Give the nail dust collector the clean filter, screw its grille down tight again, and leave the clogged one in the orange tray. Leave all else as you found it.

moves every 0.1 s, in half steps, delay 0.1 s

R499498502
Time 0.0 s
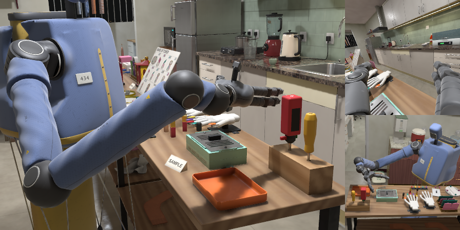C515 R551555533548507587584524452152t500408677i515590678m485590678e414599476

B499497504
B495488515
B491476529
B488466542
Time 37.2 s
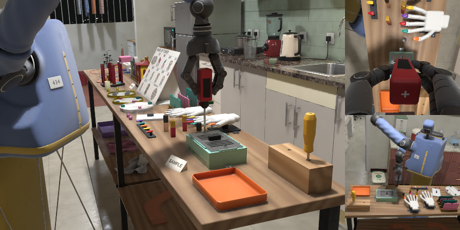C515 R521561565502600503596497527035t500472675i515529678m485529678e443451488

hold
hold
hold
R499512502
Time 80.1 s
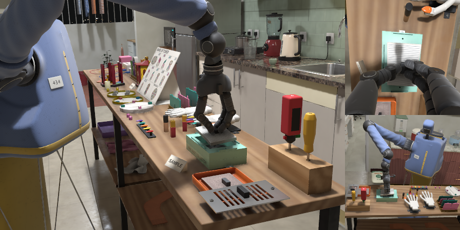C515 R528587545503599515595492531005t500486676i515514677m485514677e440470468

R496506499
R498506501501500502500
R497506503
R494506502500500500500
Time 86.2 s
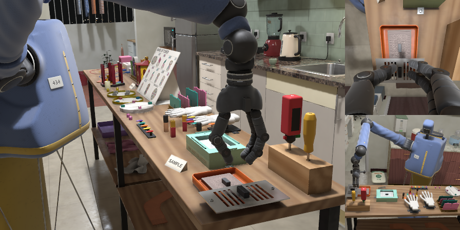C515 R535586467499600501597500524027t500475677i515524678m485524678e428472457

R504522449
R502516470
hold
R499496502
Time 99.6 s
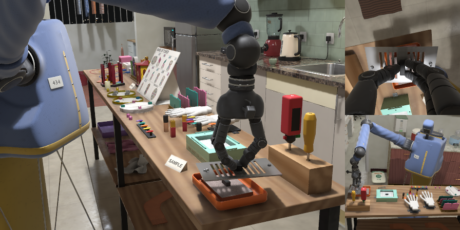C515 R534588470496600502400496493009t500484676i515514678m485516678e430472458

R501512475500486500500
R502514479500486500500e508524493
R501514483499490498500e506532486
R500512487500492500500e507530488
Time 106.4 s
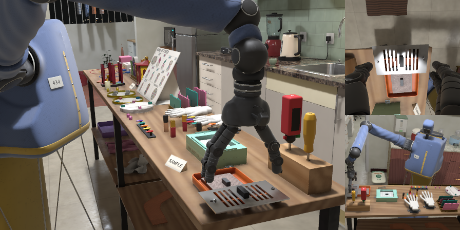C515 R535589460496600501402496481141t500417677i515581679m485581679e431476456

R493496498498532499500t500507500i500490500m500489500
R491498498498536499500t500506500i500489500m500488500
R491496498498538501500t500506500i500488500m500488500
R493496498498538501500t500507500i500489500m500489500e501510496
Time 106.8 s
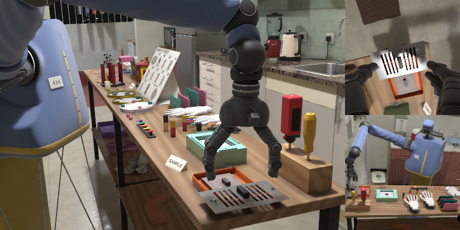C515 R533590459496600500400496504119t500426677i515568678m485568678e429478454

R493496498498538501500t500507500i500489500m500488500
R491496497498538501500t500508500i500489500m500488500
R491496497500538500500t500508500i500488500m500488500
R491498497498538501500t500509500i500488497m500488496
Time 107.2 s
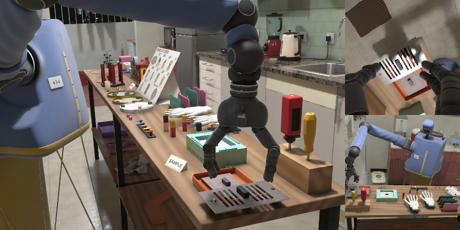C515 R532589458496600500406496533096t500435677i515554678m485554678e428479452

R491498497498538501500t500509500i500488491m500488490
R493496498498538501500t500510500i500488486m500487484
R493496498498538501500t500509499i500489485m500489486
R493496498498538501500t500511494i500490491m500490492e498510494
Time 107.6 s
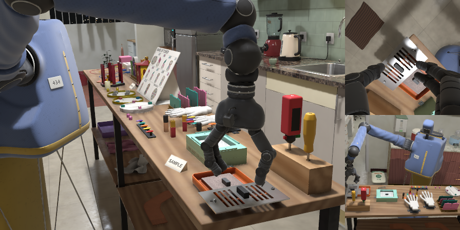C515 R531589457496600501419496558068t500447677i515538667m485536665e426482450

R491496498498538501500t500512488i500490495m500490497e498502499
R491496497498538501500t500512484i500491498m500489499e500488506
R491496497498538501500t500512487i500488499m500489499e499492504
R491496497498538501500t500509493i500495500m500495500e499504496
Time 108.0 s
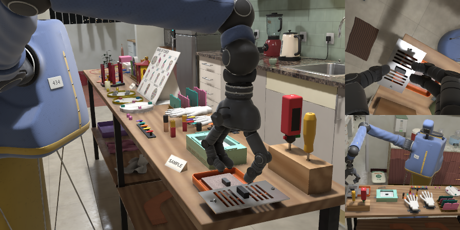C515 R529589456496600501436497577043t500461665i515527660m485526660e425480450

R493498496498538499500t500507498i500495500m500496500e500514492
R493498496498538499500t500505500i500497500
R491498498498538501500t500505500
R491496498498538501500t500507500
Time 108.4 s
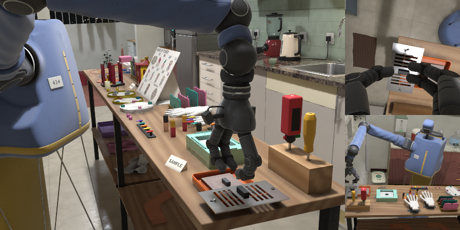C515 R528589454496600500461498592026t500471658i515520660m485519660e423481448

R491496498498538501500t500506500e499504498
R491496498498538501500t500505500e497488505
R493496498500538500500t500501500i500499500m500499500e499492502
R493496496500538500500t500501500i500500501m500500501
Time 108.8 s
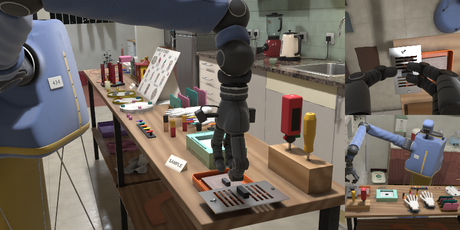C515 R526589453496600501488499599018t500478659i515518660m485519660e422481448

R493496496498538499500t500501499i500499500m500499500
R491496497498538499500t500502500i500501500m500501500
R491496498499538498500
R491496498500538500500
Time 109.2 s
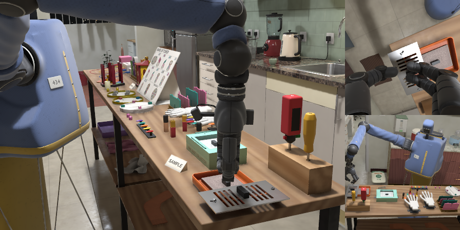C515 R525589452497600501521500598016t500479658i515518660m485518660e419482445

R493498498500538500500e498512494
R493498498498538501500
R491496498498538499500m500499500e494504495
R491496498498538499500e494490502
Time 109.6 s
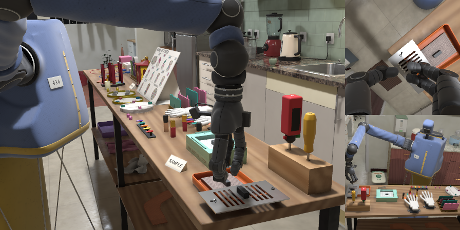C515 R524589451497600501544500590016t500480659i515519660m485519660e418483444

R491496497499538498500e496490501
R493494498500538500500
R493498496500538500500
R493498496498538499500
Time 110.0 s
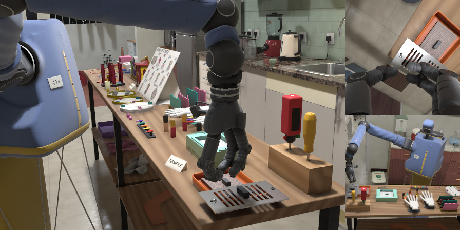C515 R522589450498600501571500571016t500480659i515519660m485518660e416482443

R491496497498538499500
R491494498499538498500
R492496500500538500500e496510495
R491498498498538501500e499508496
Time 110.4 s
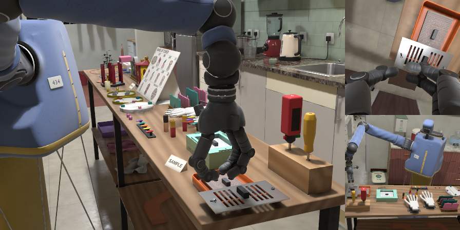C515 R520589449500600501588500548016t500480659i515519660m485518660e413484441

R493498498498536499500e498510494
R493500498499534498500
R493504498500530500500e500502500
R493512498500522500500e504494505
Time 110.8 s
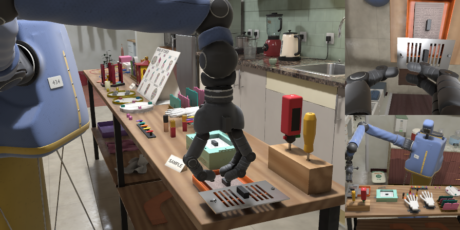C515 R519590448500600500597500526016t500480659i515519660m485518660e412485440

R496518501498514501500e503498503
R496524501500508500500e505514496
R496530501500504500500e505520494
R496534499e505520494
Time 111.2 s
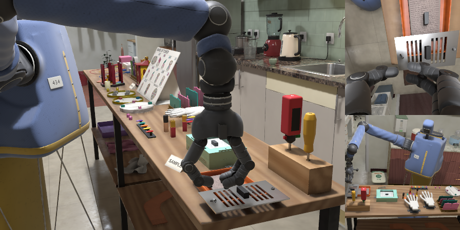C515 R519594447500600500599500514016t500480659i515519660m485518660e412485440

R496526501
R499512502
hold
hold
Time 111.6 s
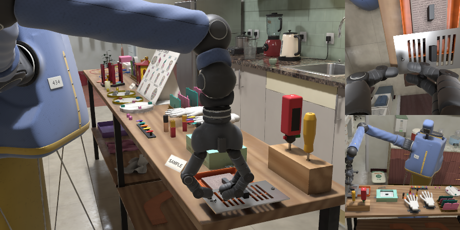C515 R518600447499600500599501513016t500480659i515519660m485518660e412487440

R497504511499500498500
R496512520
R495514518
R497512511
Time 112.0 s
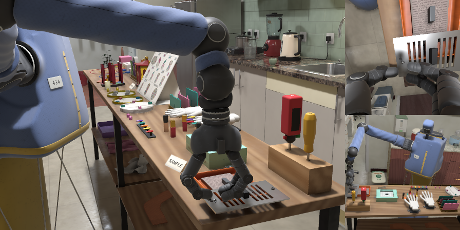C515 R518602449500600500599500513016t500480659i515519660m485518660e412488439

R498512507
R499510504
R499504502
hold
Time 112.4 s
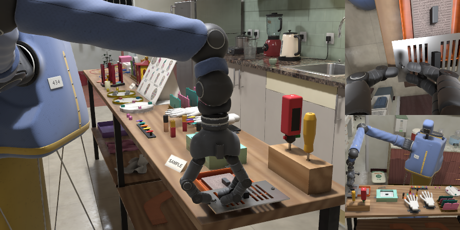C515 R518605450500600500599500513016t500480659i515519660m485518660e412490439

Rt500504500i500496500m500496500
Rt500505500i500495500m500495500
Ri500495500m500495500
Rt500504500i500495500m500495500
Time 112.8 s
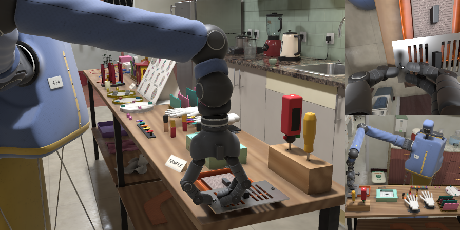C515 R518605450500600500599500513010t500483659i515516660m485515660e412490439

Rt500503500i500495500m500495500
Rt500503500i500495500m500495500
Rt500504500i500495500m500495500
Rt500504500i500496500m500497500
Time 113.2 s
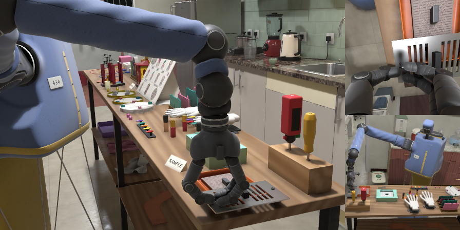C515 R518605450500600500599500513000t500487659i515510660m485509660e412490439

Rt500500499i500499499m500500499
Rt500501498i500498498m500499499
Ri500497498m500499499
Rt500503498m500498499
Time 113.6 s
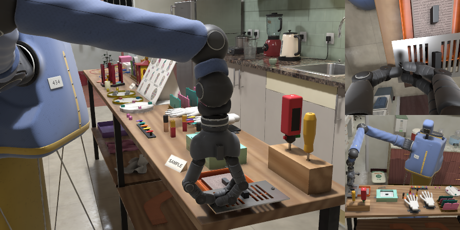C515 R518605450500600500599500513000t500488658i515509660m485507659e412490439

hold
R499496502499500498500
R499496502496500495500t500502499
R499494502491500490500
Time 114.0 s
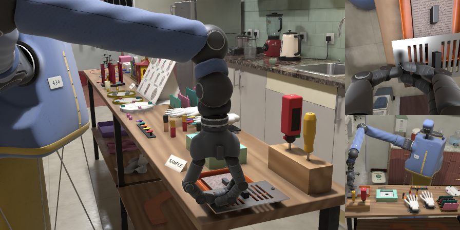C515 R518605450501600499599499513000t500488658i515509660m485506659e411490438

R499492504485500486500
R497492505485500484500
R497492505485500484500
R497494503485500486500e479498492
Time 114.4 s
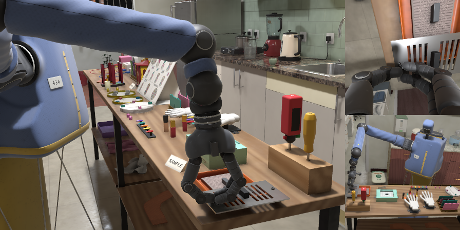C515 R518605450510599491599491513000t500488658i515509660m485506659e407490436

R497496505485500486500
R497494505485500484500e479520485
R497494505485500484500e477536480
R497496503485500484500
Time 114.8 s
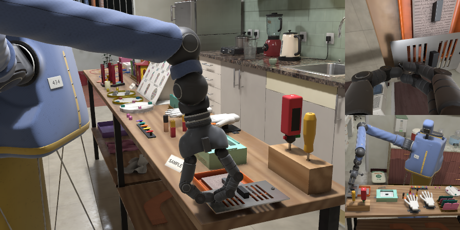C515 R518604451521596480597482515000t500488658i515509660m485506659e402490434

R497496503485500486500
R497494505485500486500
R497496505485500486500
R495498506488500489500
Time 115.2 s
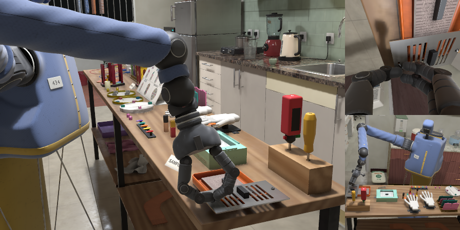C515 R518603450531590470595473517000t500488658i515509660m485506659e398494432

R497498503492500494500
R499496502497500497500
hold
hold
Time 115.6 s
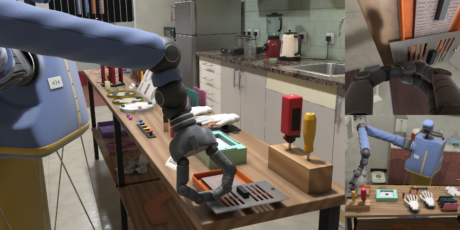C515 R518603451536586465593469519000t500488658i515509660m485506659e397494431

R497496503494500495500
R497496505488500489500
R496496507485500486500i500496498e493524490
R495496506485500484500e492540486
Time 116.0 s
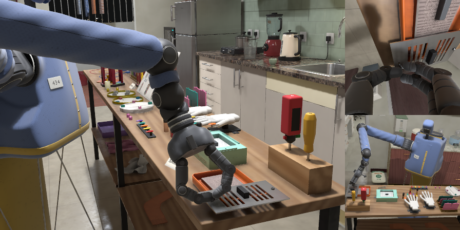C515 R518603451540583461591465520000t500488658i515509660m485506659e397496430

R495498506485500484500
R495498506483500484500
R495494506482500482500
R496496507482500482500
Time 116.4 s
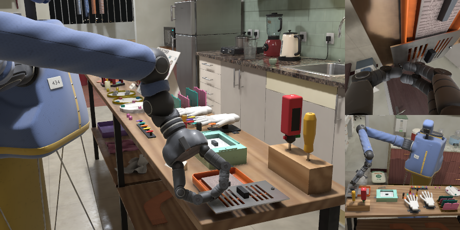C515 R517603451549572452587457525000t500488658i515509660m485506659e397500429

R495498506485500484500
R497498505485500484500
R495498506483500484500
R495498506483500484500
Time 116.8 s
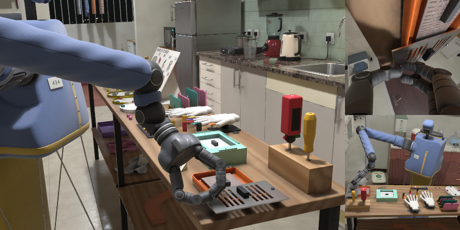C515 R517602452557561445582451530000t500488658i515509660m485506659e398502429

R495498506485500484500
R495498506488500487500
R497496505491500492500
hold
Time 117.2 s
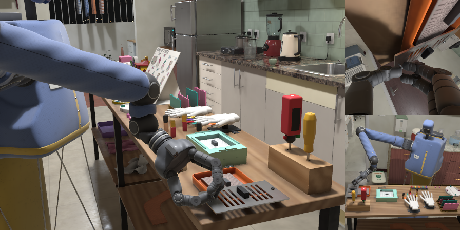C515 R516602452563549439576446535000t500488658i515509660m485506659e402504430

hold
R497498505497502497500
R497498505494502495500e509504502
R499498504494500495500
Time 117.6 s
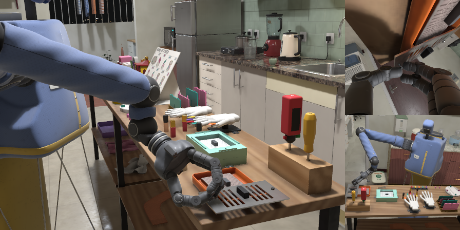C515 R516602452564545437575445536000t500488658i515509660m485506659e405504431

R499498504494500493500
R497498505494500493500
R497498505494500495500
hold
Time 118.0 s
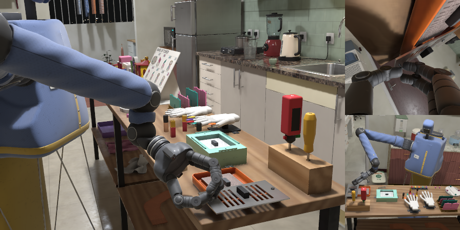C515 R516602452566540436573443539000t500488658i515509660m485506659e407505432

hold
Rt500501500i500497498
Ri500499499
Rt500499500i500501500m500501500
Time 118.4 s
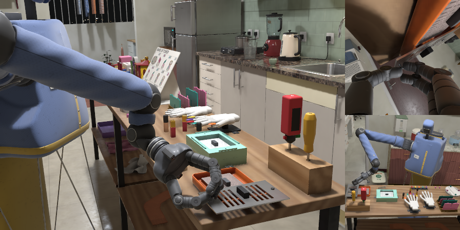C515 R516602452566539436572443539000t500488658i515509660m485506659e408505432

Rt500497500i500502500m500503500
Rt500496500i500503500m500504500
R497496505t500495500i500504500m500504500
hold
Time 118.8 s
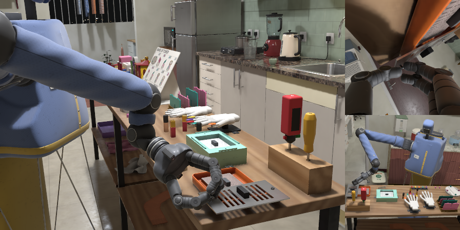C515 R516602452566539436572443539000t500487658i515511660m485508659e408505432

Rt500496501
hold
hold
R499494502
R499492502e496498499
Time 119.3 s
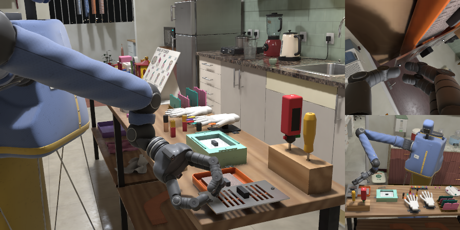C515 R516602452566539436572443539006t500483658i515514660m485510659e408505432

R497492505
Rt500502500m500503501
Rm500504501
hold
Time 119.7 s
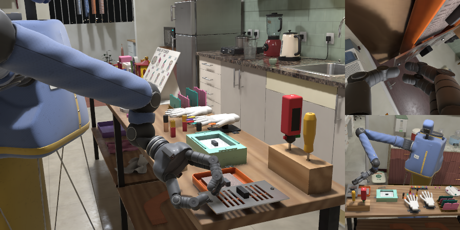C515 R516602452566539436572443539008t500482659i515514660m485511659e408504432

hold
hold
hold
R498496507
hold
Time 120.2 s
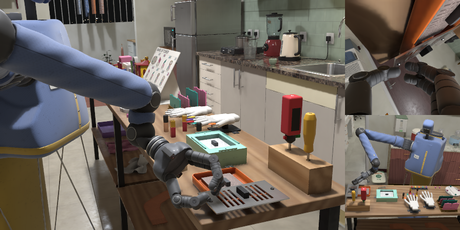C515 R516601452566539436572443539007t500484658i515514660m485514660e408504432

hold
hold
R497482505
R499468504
R502462506504500505500
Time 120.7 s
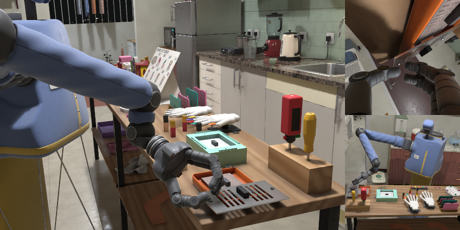C515 R516600452566539436572443539007t500484658i515514660m485514660e407503432

R506462507509500510500e464480490
R512460505515498516500e458474492
R518456505519498523500e455476490
R519456507522498525500e462482492
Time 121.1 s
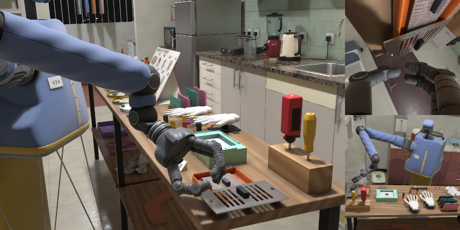C515 R518592453562550439577447535007t500484658i515514660m485514660e401497431

R516460506521498523500e474484495
R512470505516498518500e482488497
R510478505512498511500e489492499
R503488503e493502498
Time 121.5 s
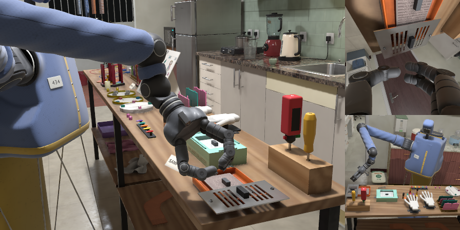C515 R521586454555565448584454530007t500484658i515514660m485514660e398493431

hold
R499496502500500500500
hold
Rt500500501i500501500m500501501
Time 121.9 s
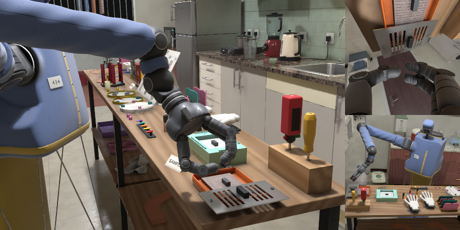C515 R522585454553568449585456529007t500484658i515514660m485514660e397493431

Rt500491508i500509507m500509508
Rt500468520i500532519m500532519
Rt500442520i500552520m500552520
Rt500441510i500559510m500559510
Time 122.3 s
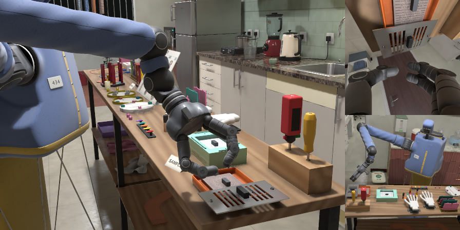C515 R522585454553568449585456529047t500464674i515534675m485534675e397493431

Rt500460500m500541501
Rt500477495i500523496m500523496
Ri500512497m500512497
hold
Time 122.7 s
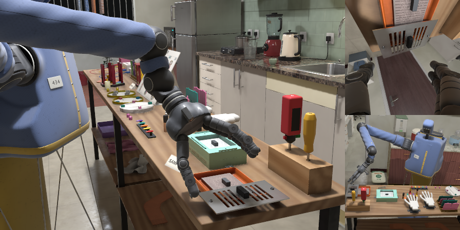C515 R522585454553568449585456529151t500411678i515585679m485585679e397493431

R499498502501500502500t500503499i500497499m500497499
R501498504504500505500t500512500i500488500m500488500
R504496505506498507500t500513500
R507496504507498508500t500511500i500489500m500489500
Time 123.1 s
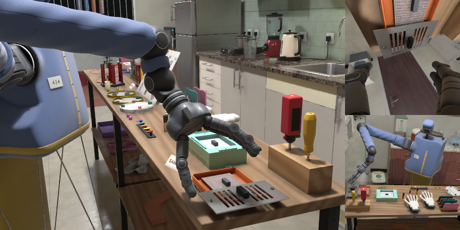C515 R522585454552569450585457529146t500414677i515583679m485583679e398493432

R507498502509500510500t500507500i500489500m500489500
R507500504509500510500t500506500i500489500m500489500
R507498502509498510500t500505500i500489500m500489500
R505498503509498510500t500506500i500489500m500489500
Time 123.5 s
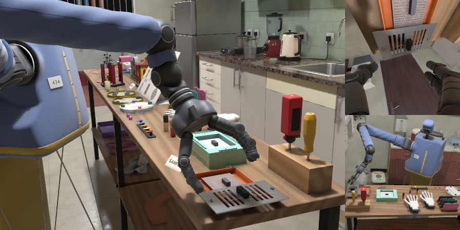C515 R524586454547576456588461527117t500427677i515567678m485567678e399492432

R507498502509500510500t500507500i500489500m500489500
R507498504507500510500t500508500i500489500m500489500
R507498504507498510500t500509500i500489500m500489500
R506498505509498510500t500509500i500488500m500489500
